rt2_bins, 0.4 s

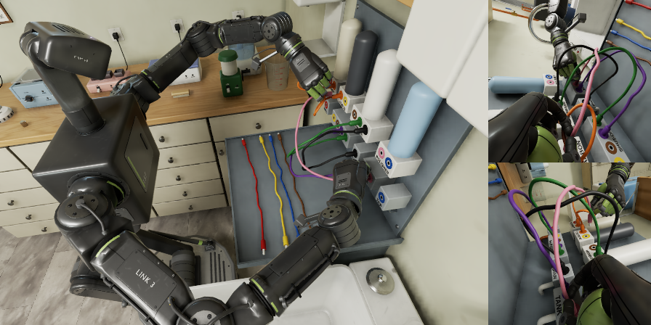R 657 -134 133, 70 35 -62, 0 87 49, 0, tips 17 35 107, 19 51 109, 7 45 63, -11 43 55, -22 42 50. L 621 81 251, 61 1 -79, -1 100 1, 0, tips 18 -35 107, 20 -51 109, 7 -46 63, -11 -43 55, -22 -42 51. Base. Camera 363 -545 676, 2 70 -72, 99 -12 -9

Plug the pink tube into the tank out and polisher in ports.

0 126 128 128 128 128 128 241 126 109 137 122 153 140 128 127 135 128 125 136 129 126 135 128 128 128 128 128 128 255 128 128 128 128 128 128 128 128 128 128 128 128 128 128 128 128 128 128
